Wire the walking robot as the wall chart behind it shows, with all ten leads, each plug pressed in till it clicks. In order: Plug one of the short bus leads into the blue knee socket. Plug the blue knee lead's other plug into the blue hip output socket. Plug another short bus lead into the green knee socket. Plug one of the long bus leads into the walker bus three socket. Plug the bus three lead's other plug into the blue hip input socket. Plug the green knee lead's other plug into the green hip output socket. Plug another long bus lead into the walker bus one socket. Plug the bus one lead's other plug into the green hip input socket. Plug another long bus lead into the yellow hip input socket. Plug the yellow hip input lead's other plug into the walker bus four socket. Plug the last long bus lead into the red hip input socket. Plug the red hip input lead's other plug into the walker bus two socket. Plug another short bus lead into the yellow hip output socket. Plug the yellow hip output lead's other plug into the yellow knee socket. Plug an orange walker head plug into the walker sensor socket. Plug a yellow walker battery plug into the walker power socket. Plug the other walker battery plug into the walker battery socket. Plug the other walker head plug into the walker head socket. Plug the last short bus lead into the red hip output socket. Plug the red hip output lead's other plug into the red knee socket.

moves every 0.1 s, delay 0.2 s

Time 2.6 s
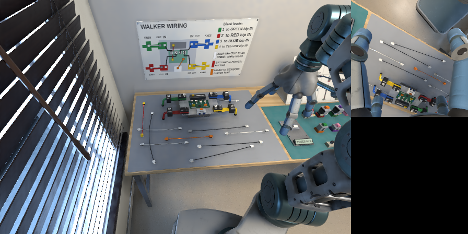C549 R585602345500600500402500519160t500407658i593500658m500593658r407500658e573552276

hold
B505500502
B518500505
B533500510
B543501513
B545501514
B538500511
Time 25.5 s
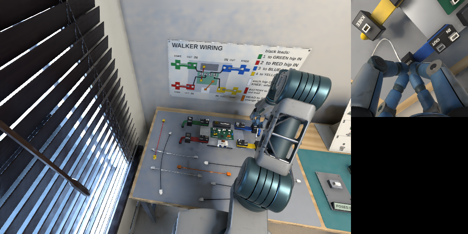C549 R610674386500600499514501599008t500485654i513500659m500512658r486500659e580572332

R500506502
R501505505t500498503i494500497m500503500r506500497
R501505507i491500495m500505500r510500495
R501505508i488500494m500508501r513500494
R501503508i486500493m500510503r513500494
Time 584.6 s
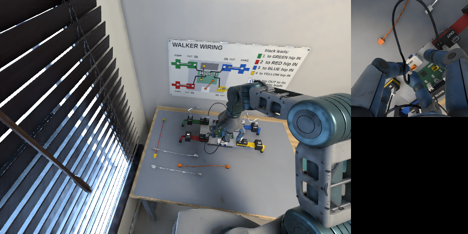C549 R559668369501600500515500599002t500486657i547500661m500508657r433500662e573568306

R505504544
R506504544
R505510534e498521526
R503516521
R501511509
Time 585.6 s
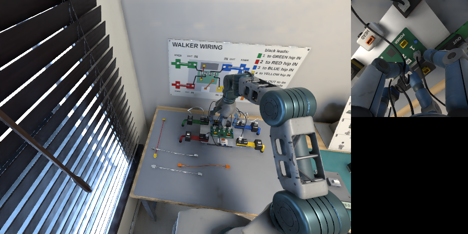C549 R561674391501600501515499599002t500486657i547500661m500507657r433500662e571580325

hold
hold
Ri506500498r495500497
hold
Ri504500498r495500497
Ri499500498r493500497
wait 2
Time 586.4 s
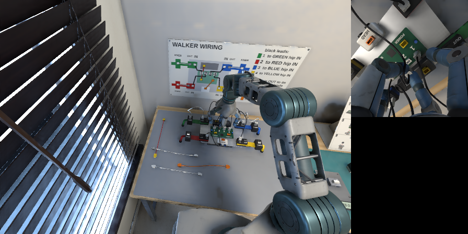C549 R561674391501600501515499599002t500486657i551500658m500507657r426500658e571580325

hold
hold
hold
R500507499499500501500
R500513499
R500515500
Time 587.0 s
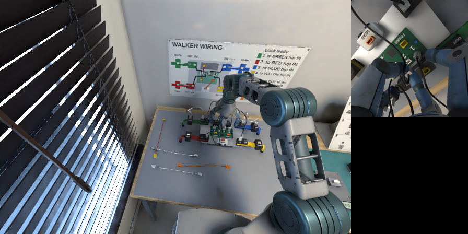C549 R561676391500600500515500599002t500486657i549500658m500507657r423500657e572580325

R500512500
R500508500
R500506500
R500506500
R500506500
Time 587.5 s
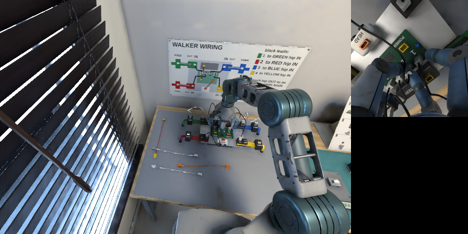C549 R561681391500600500515500599002t500486657i549500658m500507657r423500657e571583327

R500507500
R500508499
R500509499
hold
R500509499499499500500
hold
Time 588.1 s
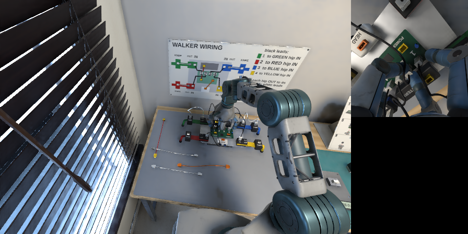C549 R561681391500600501515500599002t500486657i549500658m500507657r423500657e571583328

hold
R500510499
R500512499
hold
R500512499
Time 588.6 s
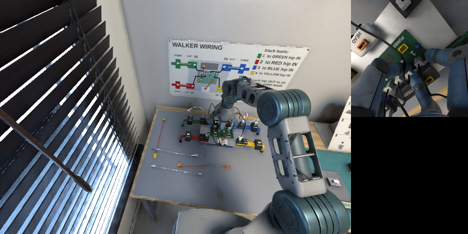C549 R561681391500600500515500599002t500487657i549500658m500507657r423500657e571583328

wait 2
R500505500
R500499499
R501497499
hold
R501499500
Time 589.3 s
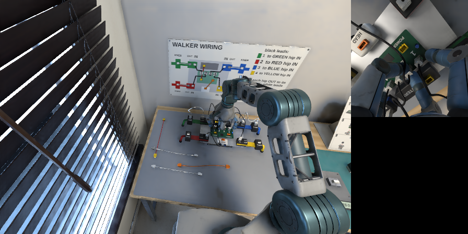C549 R561681390500600500515501599002t500486657i549500658m500508657r423500657e571582327

R501502501
R500504501
R500505500
R500507500
R500508500
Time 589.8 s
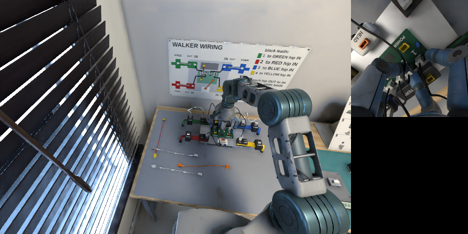C549 R562681391500600500515500599002t500486657i549500658m500508657r423500657e571583328

R500508500
R500509500
hold
hold
R500503499
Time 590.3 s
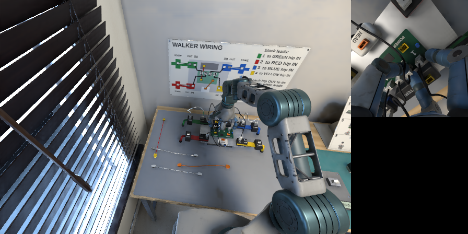C549 R562681391500600500515500599002t500486657i549500658m500508657r423500657e571583328

R500499499
R500498500
R499497501
R499499501
R499502501
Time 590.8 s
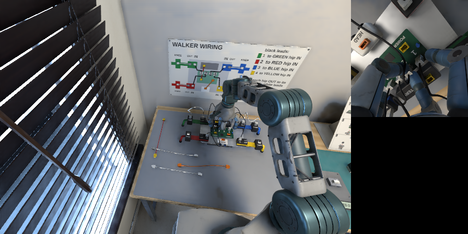C549 R561680391500600500515500599002t500486657i549500658m500508657r423500657e571582327

R500505500
R500506500
R500506500
R500507499
R500507499
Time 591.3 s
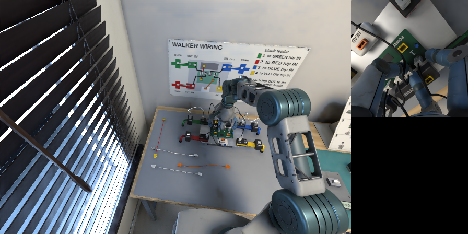C549 R561681391500600500515500599002t500486657i549500658m500507657r423500657e571583328

hold
R500506500
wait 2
R500508500
R500509500
R500509500
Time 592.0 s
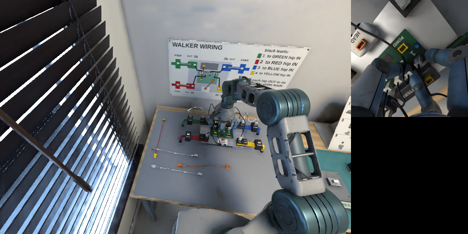C549 R561682392500600500515500599002t500486657i549500658m500507657r423500657e571583329

R500508500
Rm500468475
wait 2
R500504500
R500500500
hold
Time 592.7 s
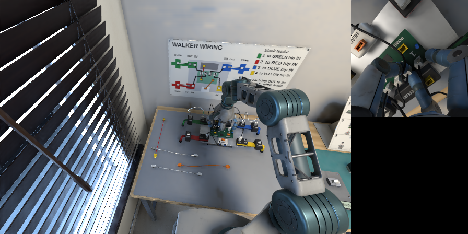C549 R561683391500600500515500599002t500485658i549500658m500506656r423500657e571583328

R500500500
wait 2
Rt500492498m500506500
hold
Rt500492498
Rt500489500m500507501
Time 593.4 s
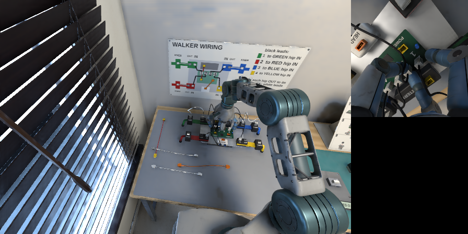C549 R561683391500600500515500599005t500482657i549500658m500507656r423500657e571583328

Rt500495501m500510503
Rt500499502m500513505
Rm500514506
Rt500502501m500514506
hold
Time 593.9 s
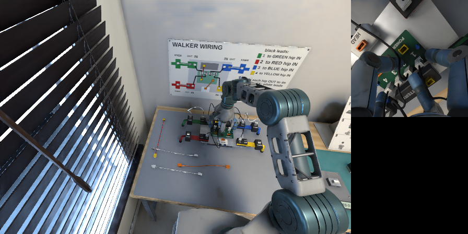C549 R561682391500600500514501599017t500474658i549500658m500510655r423500657e571583328

Rm500514506
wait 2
R501497502
R501493502
R500491502m500513505e501500498
R500491501m500511505
R500489501m500507503
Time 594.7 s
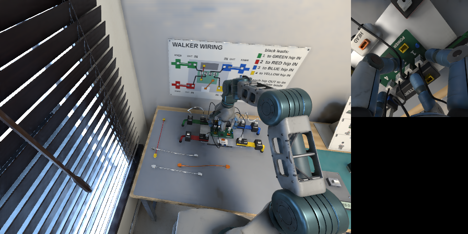C549 R561679391500600500515500599026t500474658i549500658m500519659r423500657e571582327

R500486500t500501500m500498500
R500483500m500493497
R500483500
R500490500
R500496500m500498499
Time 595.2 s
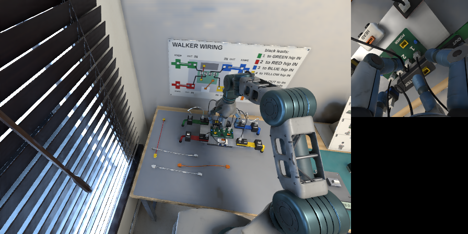C549 R561672391500600500515500599024t500475658i549500658m500518659r423500657e572579325

hold
Rm500499499
hold
R500499500
R500497500
R500495500
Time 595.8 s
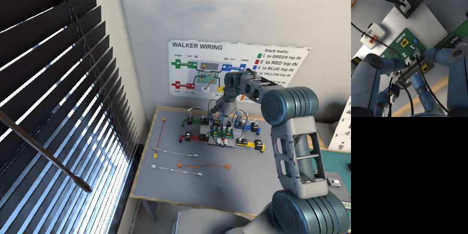C549 R561671391500600500515500599021t500475658i549500658m500516657r423500657e572579325

R500494500
R500494500
R500494501
R500494501
R500494500
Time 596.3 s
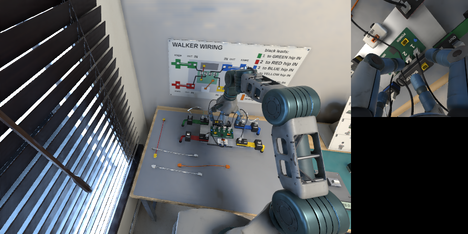C549 R561668391500600500515500599021t500475658i549500658m500516657r423500657e572578324

R500494499
R500494500
R500494500
R500494500
R500494500
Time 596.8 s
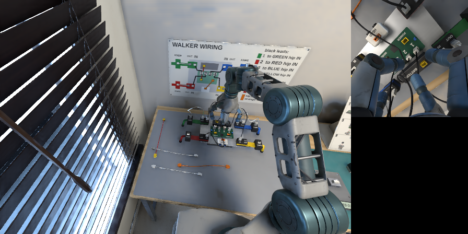C549 R561665391500600500515500599021t500475658i549500658m500516657r423500657e572577323

R500494500
R500494500
R500494500
R500494500
R500493500
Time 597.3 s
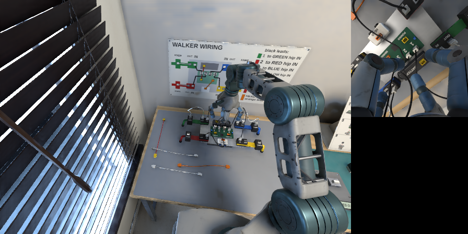C549 R561662391499600500515500599021t500475658i549500658m500516657r423500657e572575323

R500493500
R500493500
R500501500
hold
hold
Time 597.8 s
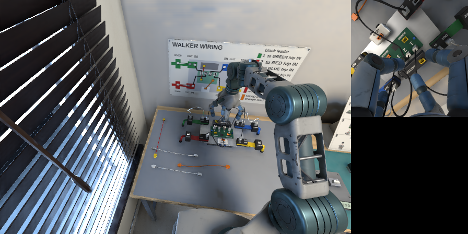C549 R561661391499600500515500599021t500475658i549500658m500516657r424500658e572575322

hold
hold
hold
R500506500500500499500
R501512500500500498500
